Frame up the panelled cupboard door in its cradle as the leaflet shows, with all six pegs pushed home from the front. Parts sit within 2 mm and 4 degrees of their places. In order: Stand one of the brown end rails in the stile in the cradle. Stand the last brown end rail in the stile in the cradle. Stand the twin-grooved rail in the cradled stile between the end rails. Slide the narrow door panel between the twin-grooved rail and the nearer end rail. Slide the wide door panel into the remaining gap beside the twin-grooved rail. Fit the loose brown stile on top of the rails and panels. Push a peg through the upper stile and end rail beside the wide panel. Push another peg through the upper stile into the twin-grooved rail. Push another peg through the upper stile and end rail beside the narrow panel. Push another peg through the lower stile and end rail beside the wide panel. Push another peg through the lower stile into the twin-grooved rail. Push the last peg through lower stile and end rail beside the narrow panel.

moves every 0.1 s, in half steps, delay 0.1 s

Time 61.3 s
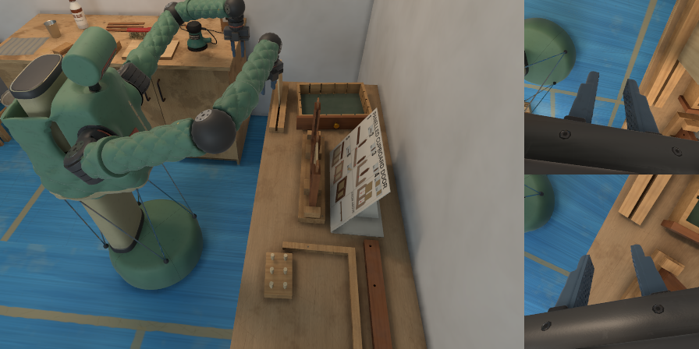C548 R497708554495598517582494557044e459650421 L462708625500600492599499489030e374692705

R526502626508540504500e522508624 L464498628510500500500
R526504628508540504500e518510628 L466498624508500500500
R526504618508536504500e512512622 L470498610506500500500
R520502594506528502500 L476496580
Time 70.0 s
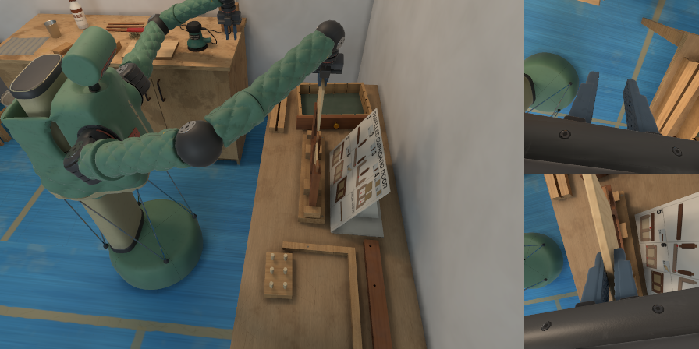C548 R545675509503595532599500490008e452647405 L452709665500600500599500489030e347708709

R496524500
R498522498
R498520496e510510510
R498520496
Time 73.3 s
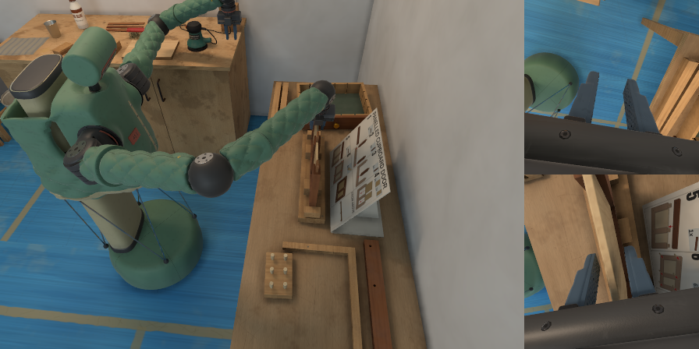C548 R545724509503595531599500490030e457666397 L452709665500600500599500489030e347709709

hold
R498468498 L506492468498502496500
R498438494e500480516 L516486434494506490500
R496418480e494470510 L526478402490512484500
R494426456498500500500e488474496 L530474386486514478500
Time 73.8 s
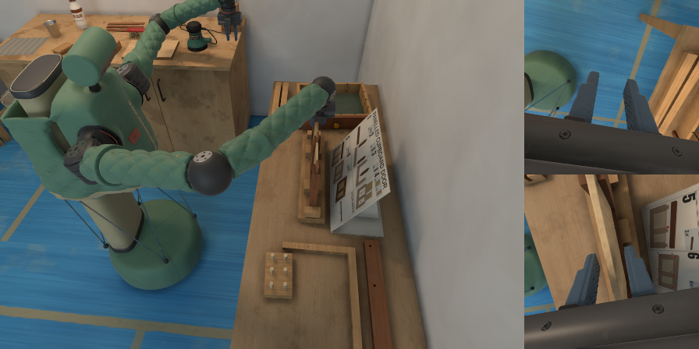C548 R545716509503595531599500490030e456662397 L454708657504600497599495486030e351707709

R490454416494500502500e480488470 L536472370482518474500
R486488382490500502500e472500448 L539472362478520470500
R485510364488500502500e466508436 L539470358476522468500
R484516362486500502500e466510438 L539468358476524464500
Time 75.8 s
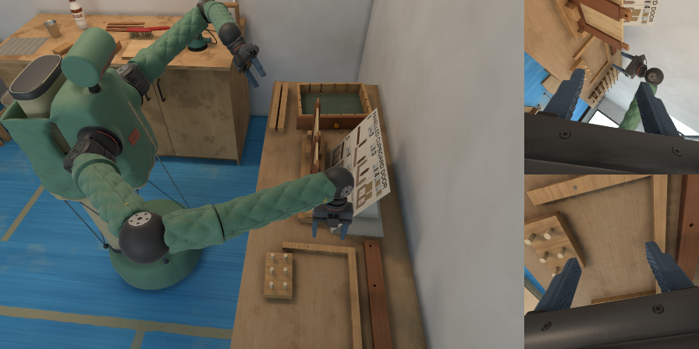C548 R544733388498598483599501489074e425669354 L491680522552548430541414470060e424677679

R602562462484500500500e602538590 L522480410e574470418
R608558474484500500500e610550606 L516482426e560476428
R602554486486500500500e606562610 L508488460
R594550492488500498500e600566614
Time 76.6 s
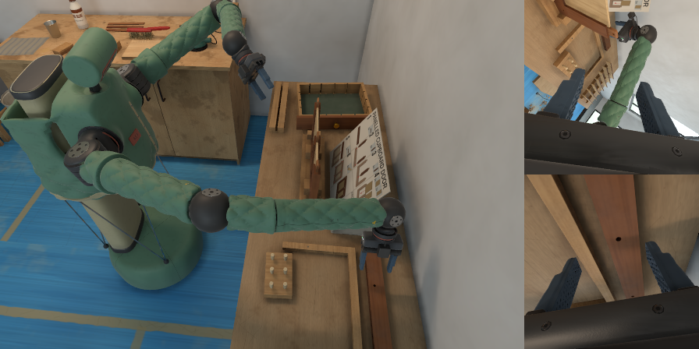C548 R583757374495594467599501489074e458688388 L497676500552548429540413471060e441669660

hold
hold
hold
hold
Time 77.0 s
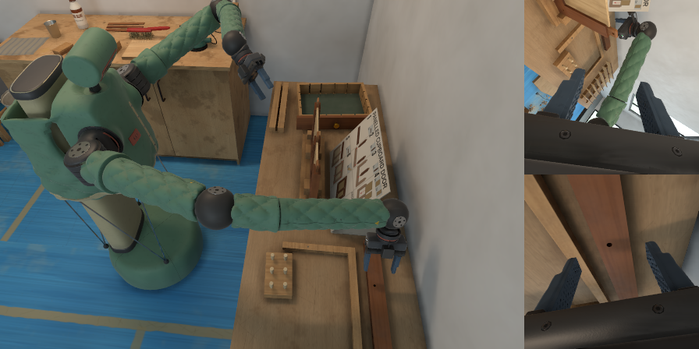C548 R583757375496594466599500489074e459688388 L497676500552548429540413471060e441669660

L498498504
R496496502 L498498504
hold
hold
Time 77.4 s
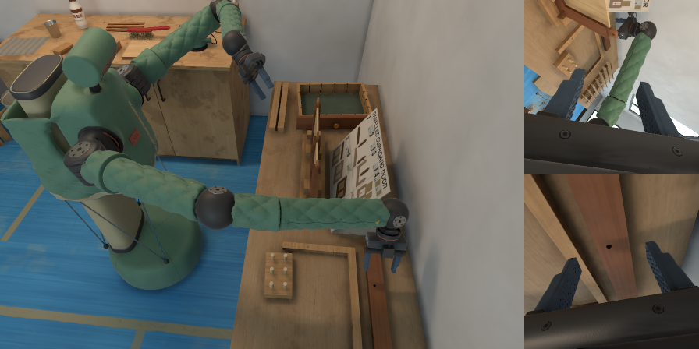C548 R584757375496594466599500489074e458688388 L497676500552548429540413471060e441669660

hold
R498520492
R496546484
R494564476500502502500
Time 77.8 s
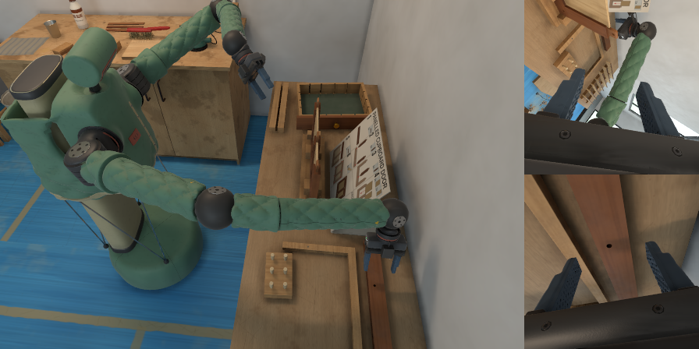C548 R584760374496594466599500489074e459691388 L497676500552548429540413471060e441669660

R494564476
R494554480e520552530
R494540486
R496516494
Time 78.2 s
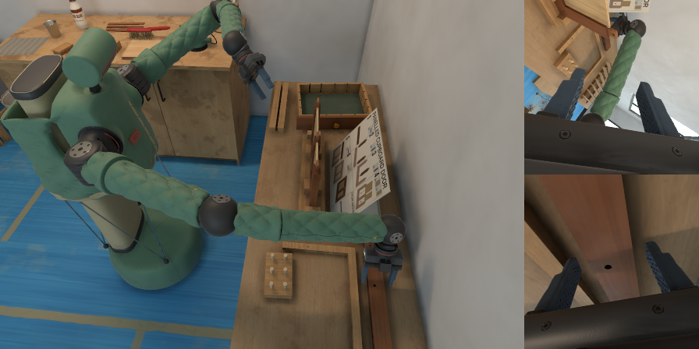C548 R583772369495594466599501489074e460696388 L497676500552548429540413471060e441669660

hold
R496496500
R496496500500500500460
R496496502500500500460 L498498502
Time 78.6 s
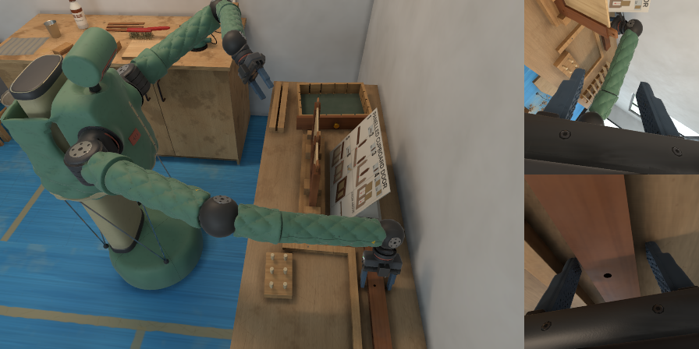C548 R583775368495594466599501489074e460698388 L497676500552548429540413471060e441669660

R496496502500500500460
hold
R496496502500500500460
R496496502500500500490
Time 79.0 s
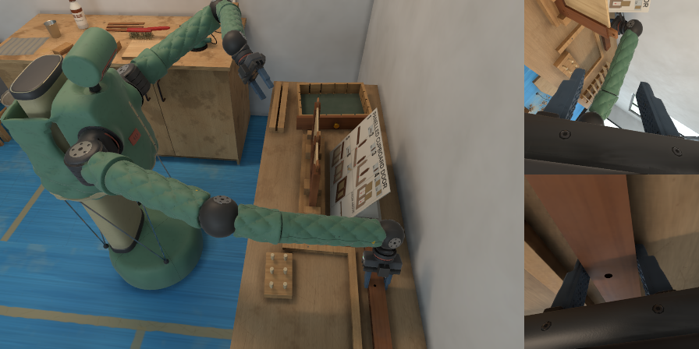C548 R583775368496594466599501489050e460698388 L497676500552548429540413471060e441669660

R496496502500500500490
R496496502500500500490
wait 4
R494466502500496500500
R490434504502490498500
R476402506504480496500e476450468
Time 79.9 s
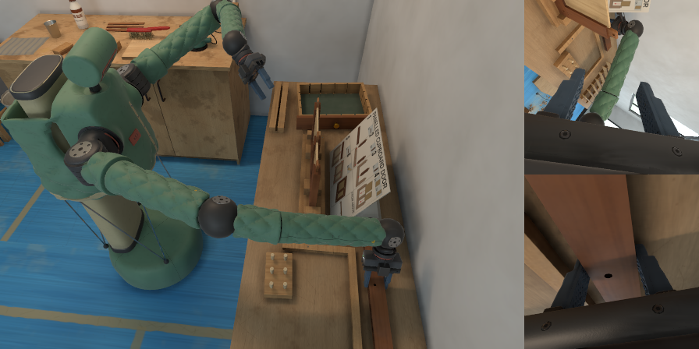C548 R583770369497594467600500492050e458694385 L498677500552548429540413471060e441669660

R454390512508470496500e454434442
R434386520510460496500e432434422
R420390524512454496500e420444414
R412394528514448496500
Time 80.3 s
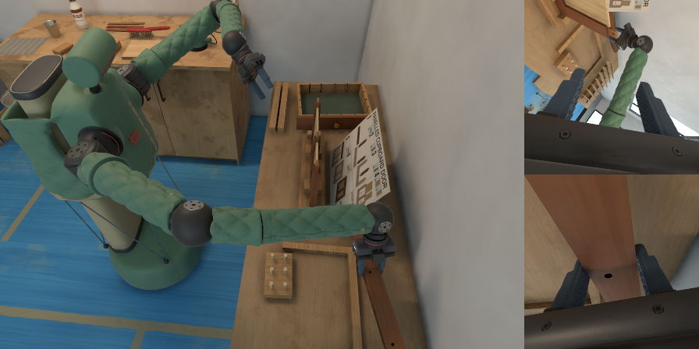C548 R571749372508596474598497519050e441678366 L497676500552548429540413471060e441669660

R406398532516444496500
R402402536516440496500e406484420
R398404540516436494500e406492426
R398404548518434494500e414500436
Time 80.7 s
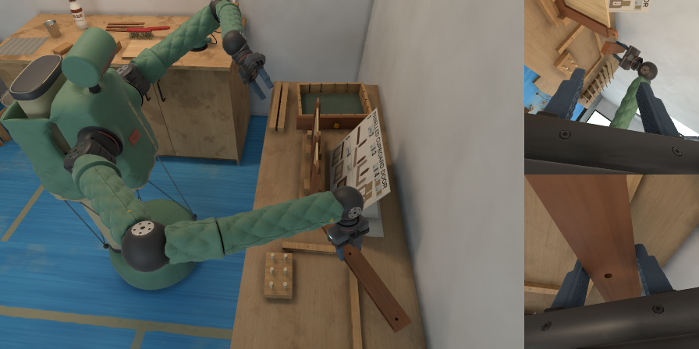C548 R552729379520598491581489557050e418673347 L497676500552548429540413471060e441669660

R400412556518434494500e430508450
R402412570518432494500e440510460
R406418582518432494500e452510470
R412422596518430494500e468510480
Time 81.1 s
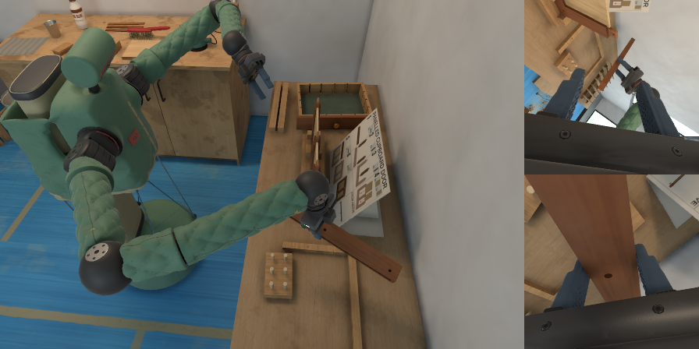C548 R532713392523596513546477586050e402674337 L497676500552548429540413471060e441669661

R416430608518430494500e486508490
R422436618520430494500e500506498
R432444622520432494500e516502508
R438452630518434494500e530498516
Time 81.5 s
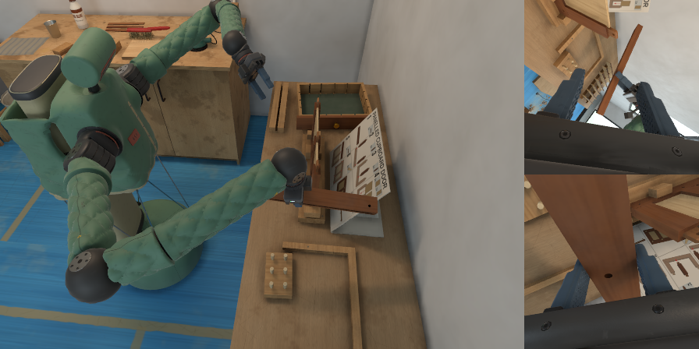C548 R516701415515592536499464593050e399675335 L497676500552548429540413471060e441669661

R442458634516436494500e544496524
R444458638518438494500e552494530
R448460636518442494500e558492536
R448462636516444494500e564490542
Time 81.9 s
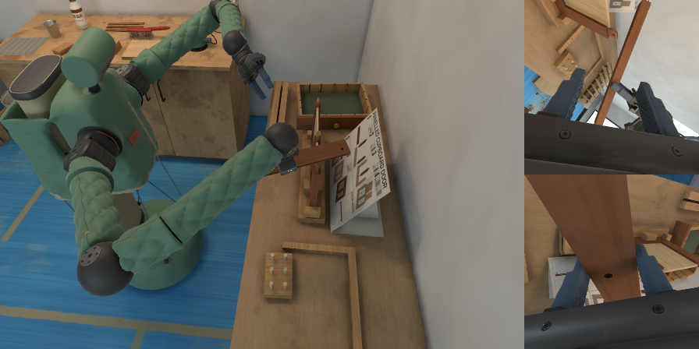C548 R506693441500587549459455579050e407674339 L497676500552548429540413471060e441669660

R448462632514448494500e568490546
R454466616512458496500e562492544
R460470604510466496500e558492544
R468474584508474498500e550496538
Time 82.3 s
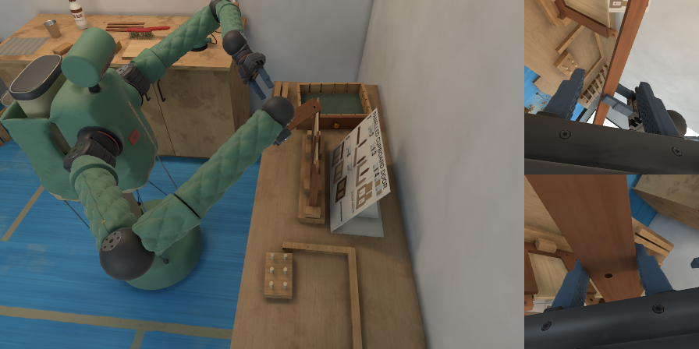C548 R497687465487583554436451559050e417671347 L497676500552548429540413471060e441669660

R472478568508480498500e542494534
R484486538
R492494516502496500500
hold
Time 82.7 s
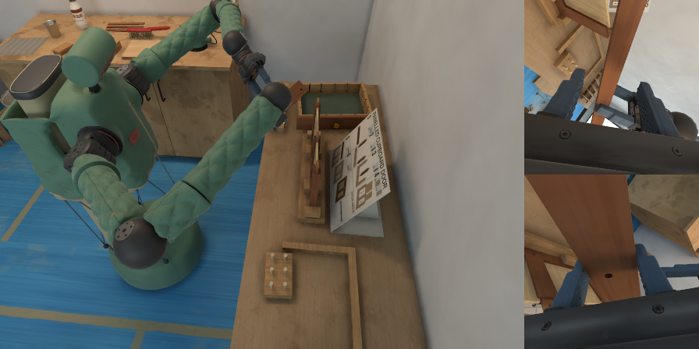C548 R493685474482582555430450551050e421670351 L497676500552548429540413471060e441669660

R498496500
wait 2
R498496504
R498496506
hold
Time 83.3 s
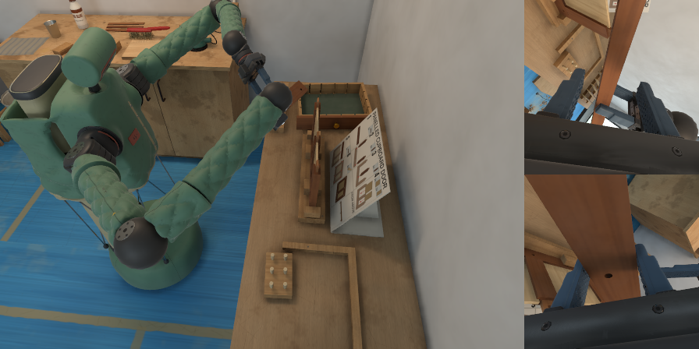C548 R493685474482581555430450551050e422670351 L497676500552548429540413471060e441669660

hold
hold
R498496500502500498500 L510508484
L522518466
R498496500 L530528452
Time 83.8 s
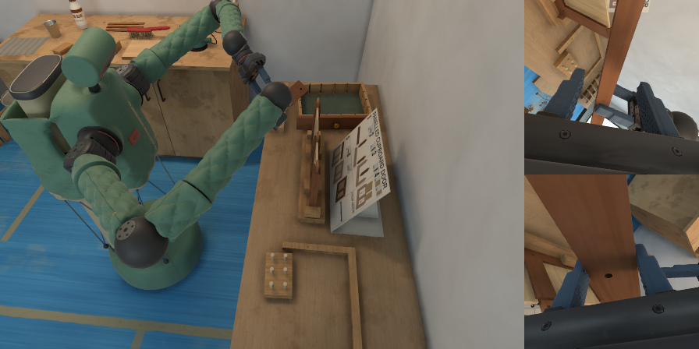C548 R493685474482581555430450551050e422670351 L499677498552548429540413471060e444670657

L532528452
L528524462
L520518472
L508508488
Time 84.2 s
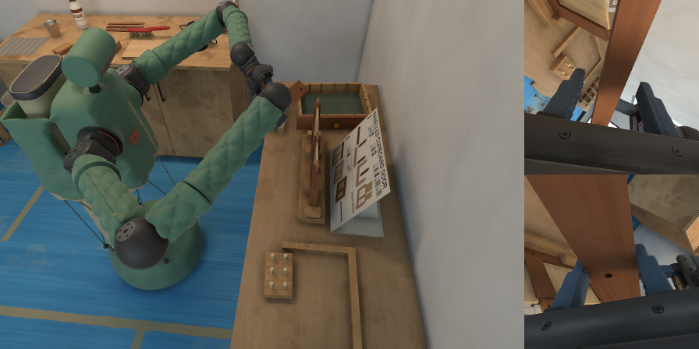C548 R493685474482581556430450551050e422670351 L505683489552548429541413470060e450672650

hold
hold
L498498502500500500460
L498498500500500500460
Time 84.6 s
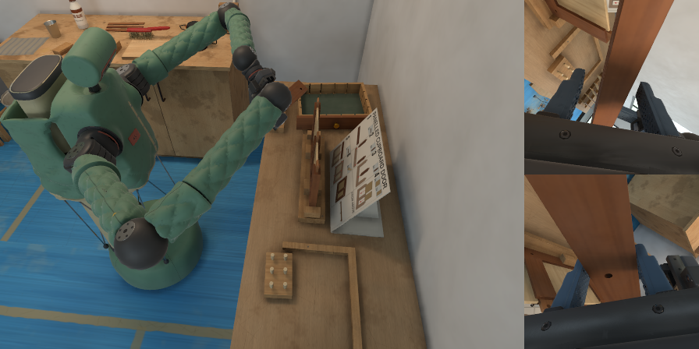C548 R493685474482581555430450551050e422670351 L506684488552548429540413471060e451672649

L498498500500500500460
L498496502498500500461
hold
hold
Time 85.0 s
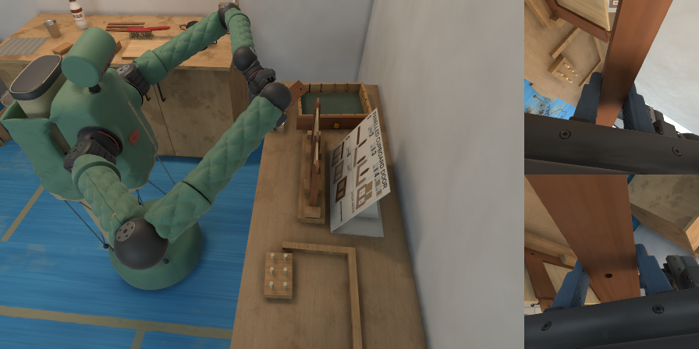C548 R493685474482581555430450551050e422670351 L506684487552548429540413471024e451672649

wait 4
L496496504
L496494504
hold
hold
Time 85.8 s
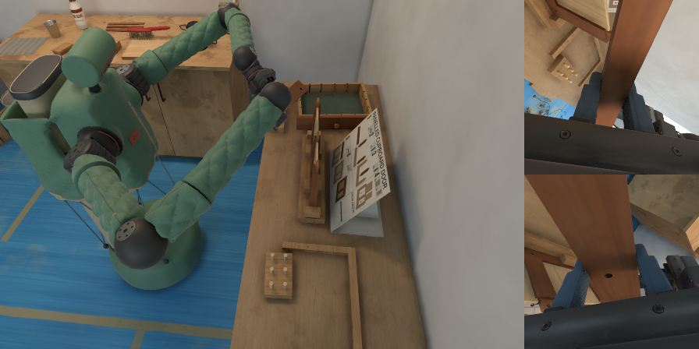C548 R493685474482581555430450551050e422670351 L506684488552548430540413471024e451672649

L496496502
R498498502500500500524
hold
hold
L496496502500500500500
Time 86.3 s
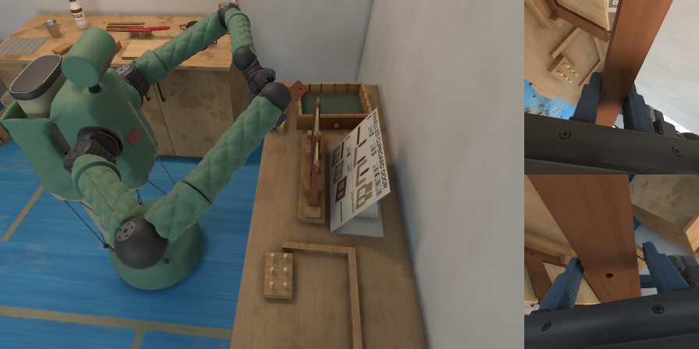C548 R493685474482581555430450551074e422670351 L506684488552548429540413471024e451672649

hold
hold
hold
R502472486
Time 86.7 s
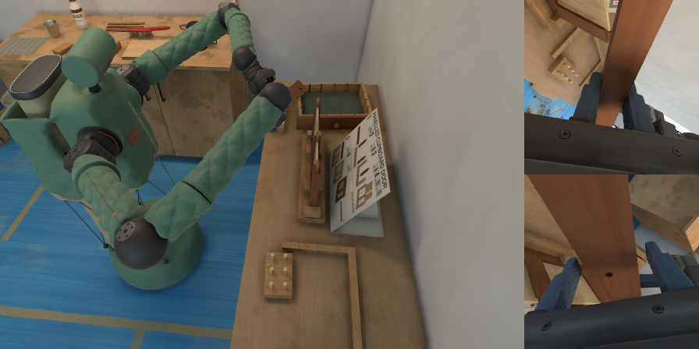C548 R493685474482581556430450551074e422670351 L506684487552548430540413470024e451672649

R508448466
R512442444500494498500e494494498
R512460428500486496500e492502494 Le502502498
R510508412500474490500e490528482
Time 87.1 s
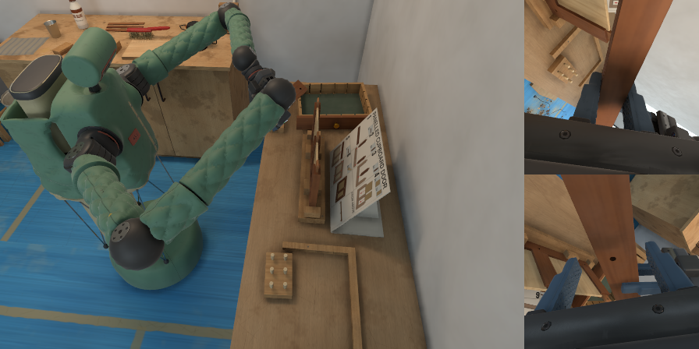C548 R496676463481581555427451548074e419669349 L506684487552548430540413470024e451672649

R506558404500462484500e488552472
R504590400502450482500e488564470
R502600402502444480460e488562474 L502496504500498502500
R500600408500440478500e490560478 L522500510502494512500
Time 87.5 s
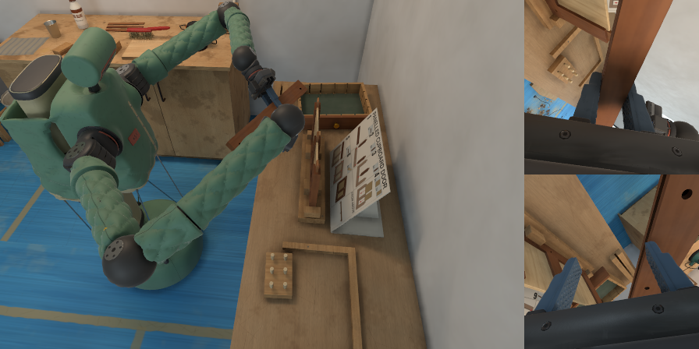C548 R497692443474583549410461520074e414680342 L506684487552549430541414470024e451671649

R498598412500438476500e488554480 L544506518508488524500
R500600412502436474500 L562512522512482536500
R500602408502434474500 L568516524516478544500
R502602406500434476500e486548484 L570518526520474552500
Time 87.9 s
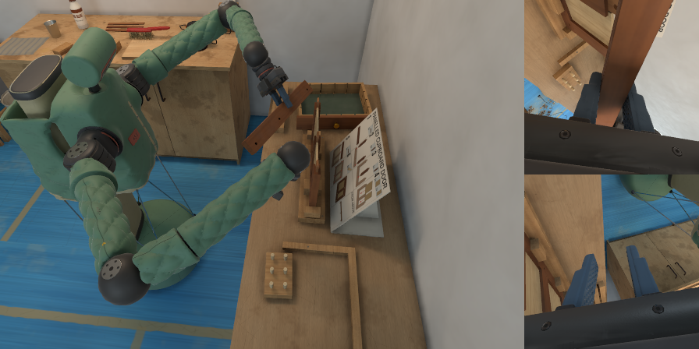C548 R497714423470588537405477477034e409691337 L518688491546566441563429470024e453668643

R502600410500436476500e484538486 L568520528522472558500
R502602410500438476500 L568520530522470560500
R502600414502442476500 L566522528522472560500
R502598418502448480500 L564522526522474556500
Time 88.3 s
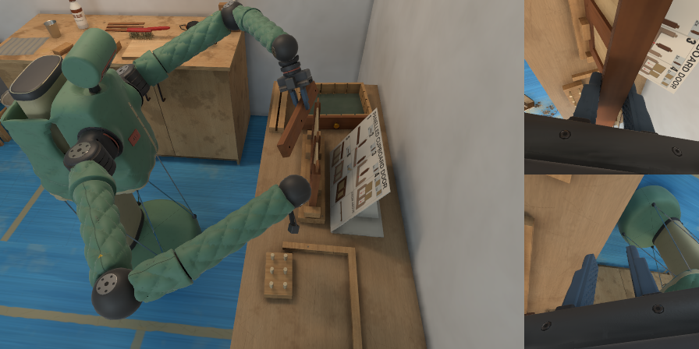C548 R498735405471592525421492439034e402699332 L532693496523589461591466476024e460664628

R504590430500456484500e484530490 L558528522520476550500e540504408
R502578446500466486500e490520494 L546532520514480538500
R500564462500476490500 L534532518510484530500
R498538480500488494500 L516520512506492516500
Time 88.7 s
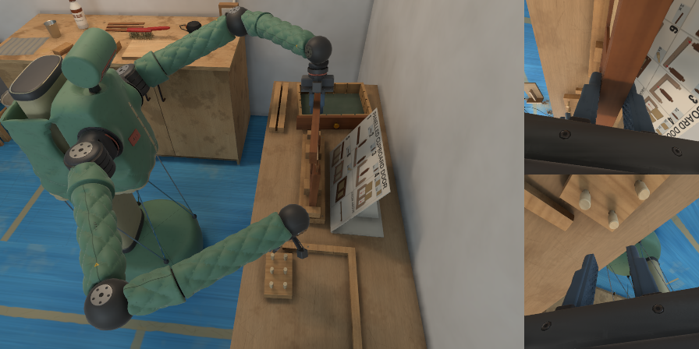C548 R499751393474595520438499421034e398703330 L542699500501596472599495487024e465664617

hold
hold
hold
hold
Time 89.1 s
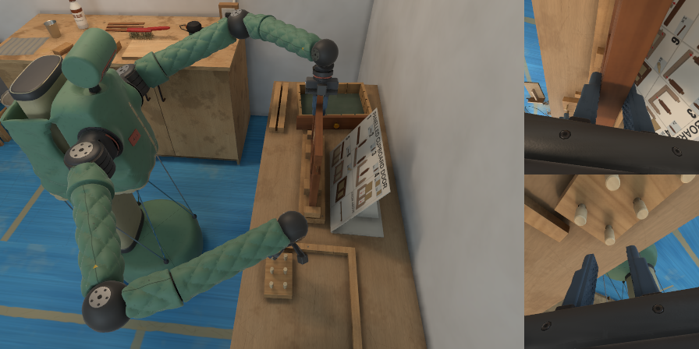C548 R499755391475595519441500419034e396705329 L543701500497597475599500489024e466665613

L500498502
R500498502 L500498502
R500496504 L500498502
L500496502
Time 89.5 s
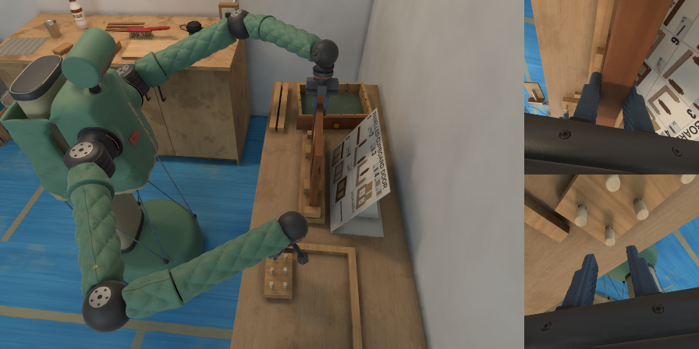C548 R499755391475595519441500420034e397705329 L544701500497597475599500489024e466665613

hold
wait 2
L496498502
L494504500498498498500
L496508500
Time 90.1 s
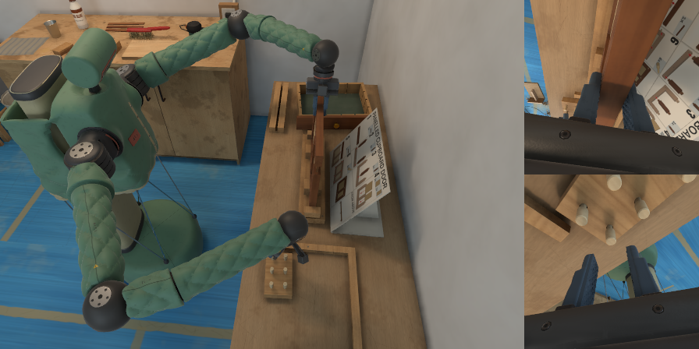C548 R499755391475595519441500419034e397705329 L544702500497597475599500489024e466666613

L498508502498500500500
L498510504
L498512504
L498514502
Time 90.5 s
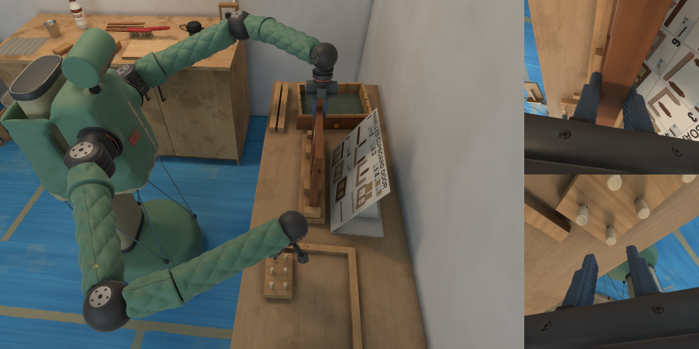C548 R499755391475595519441500420034e397705329 L544704500498597474599500489024e467667614

L496514502
L496516502
L498516504
L498518502
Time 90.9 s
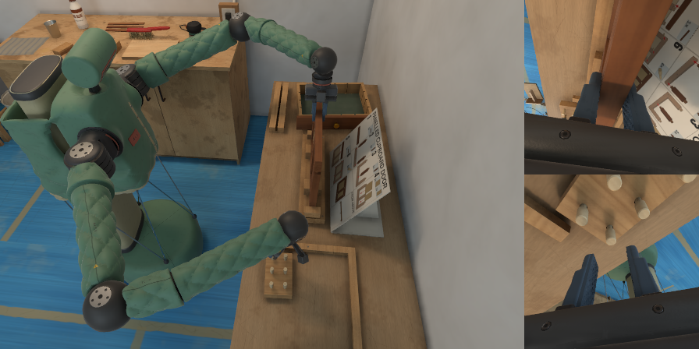C548 R499755391475595519441500420034e397705329 L544709500498597474599500489024e467669615

L498516502
L498508502
hold
hold
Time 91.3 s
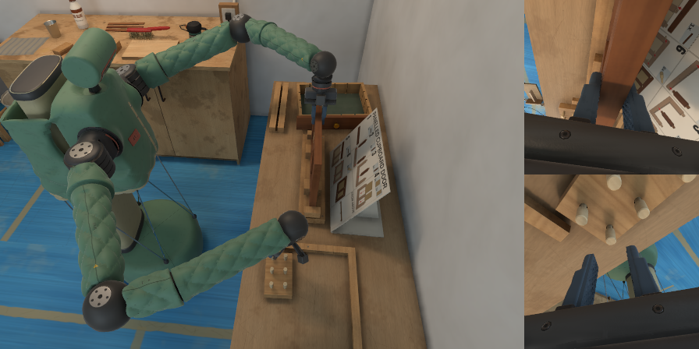C548 R499755391475595519441500420034e397705329 L544711500497596474599500489024e468671615

R500522502
R498546500498498500500
R496552500
R498540500
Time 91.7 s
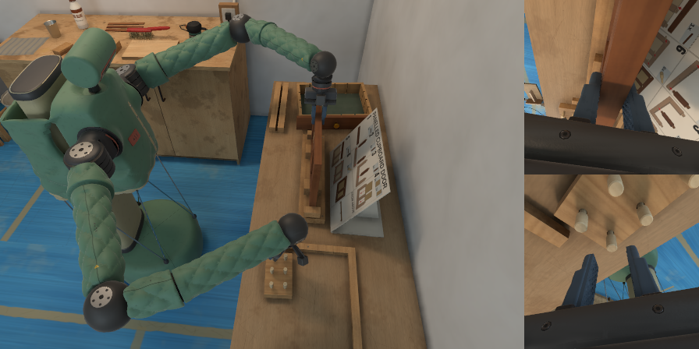C548 R499761391475595518441500419034e397707329 L544711500497596474599500489024e468671615

R498520502
hold
R498496502
R498496502500500498466
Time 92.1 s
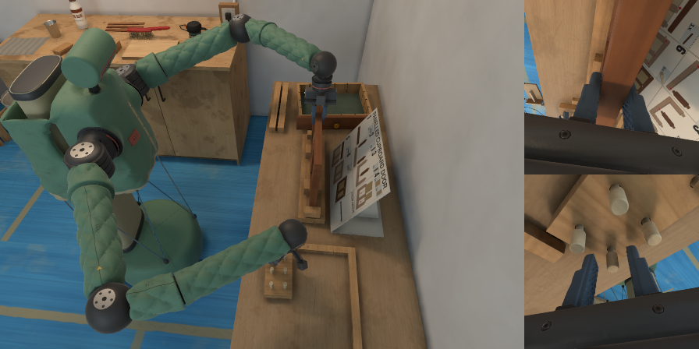C548 R499765391475595518441500419034e397708329 L544711500497596474599500489024e468671615

hold
hold
hold
hold
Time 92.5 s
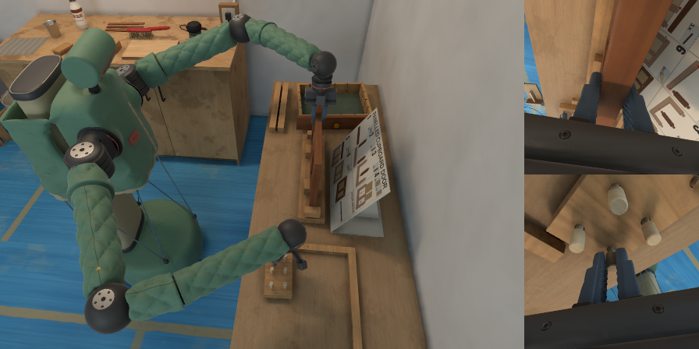C548 R499766391475595518441500419012e397708329 L544711500497596474599500489024e468671615

hold
R500484502
R500474502
R498462502
R498456502e512488506
R498448502e512484506
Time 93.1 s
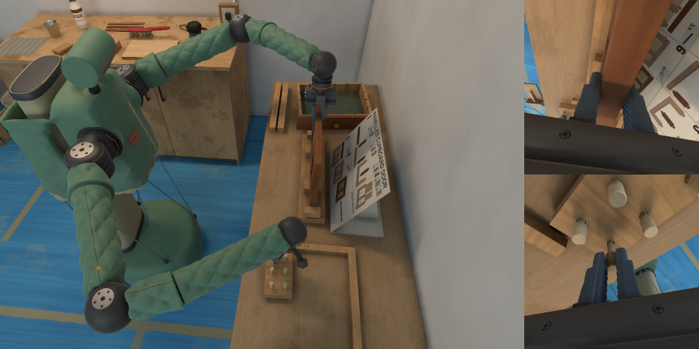C548 R499762391475595518441500419012e397708329 L544711500497596474599500489024e468671615

R500442508
R504432534496498492500
R510426566494496484500
R516434598490492476500e546478524
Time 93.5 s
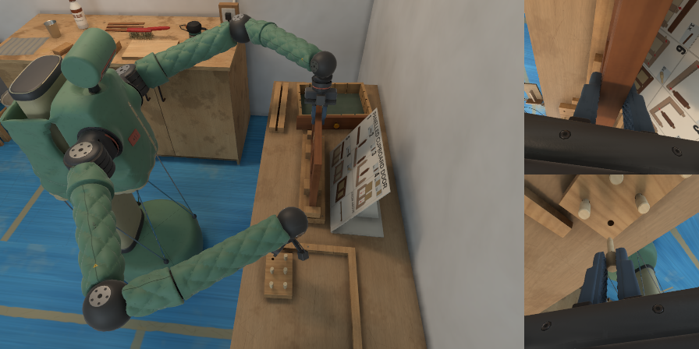C548 R500749396479596516442501418012e399703331 L544711500497596474599500489024e468671615

R522448618488492470500e556478530
R526458632486490464500e564478536
R524466632488490462500e566482540
R524468632486488460500e568478544
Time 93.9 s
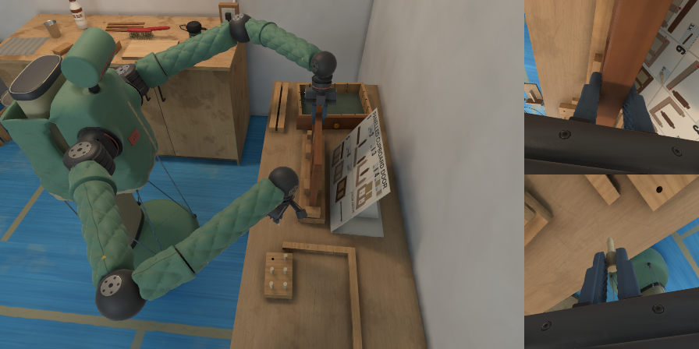C548 R505739416496600508447505415012e407699335 L544711500497596474599500489024e468671615

R526468634486488458500
R526468636484488456500
R526468632484488456500e582478566
R526466636484488454500e584476572
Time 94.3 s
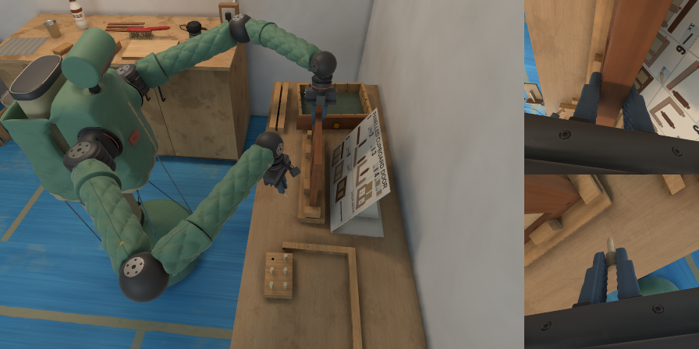C548 R511733446528596497458510410012e424692347 L544711500497596474599500489024e468671615

R526466636484488454500e586472582
R526466634482488454500
R526464634482488456500
R524464638484486456500
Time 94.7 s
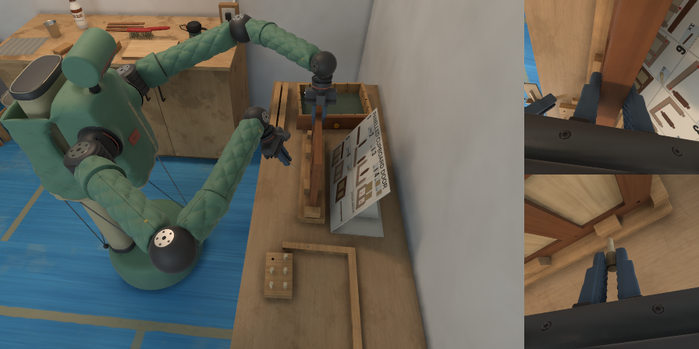C548 R517727473558581490469510406012e442685365 L544711500497596474599500489024e468671615

R522464634484488456500e578476610
R522464636484488456500e574472618
R522462638484488460500e570474624
R524464636486488462500e562478624
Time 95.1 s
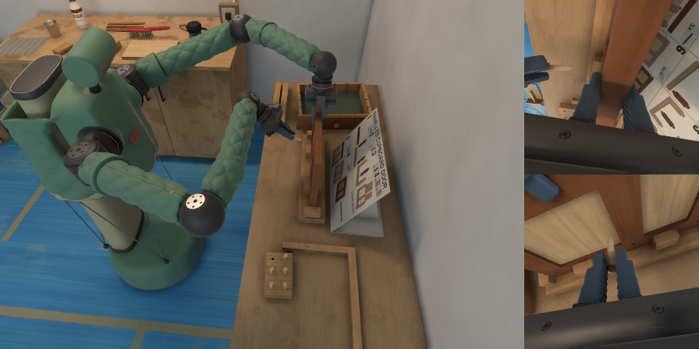C548 R522720501580559487480507402012e456679388 L544711500497596474599500489024e468671614

R526464632488490464500
R528468618490492470500
R528472602492494476500
R532476574494494482500
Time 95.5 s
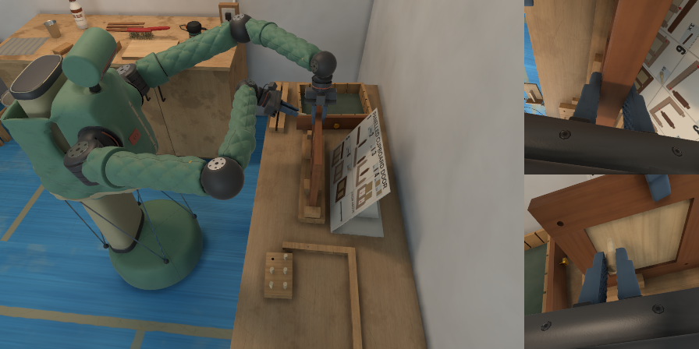C548 R528714526592538489487502401012e465674411 L544711500497596474599500489024e468670614

R534482552496496486500
R524490524
R508496508
hold
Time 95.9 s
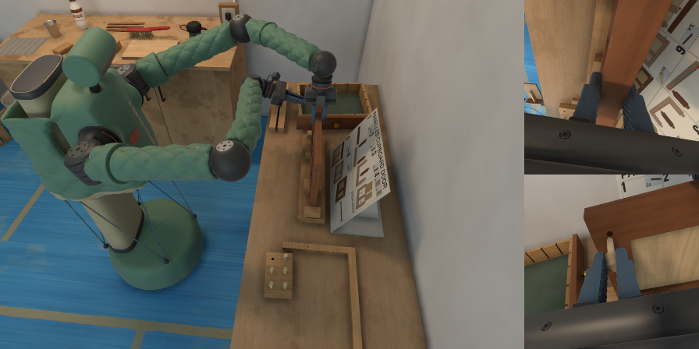C548 R534711536595531489489500401012e467674418 L544711500497596474599500489024e468670614

hold
R496496498498500500500
hold
R498498498500500502500
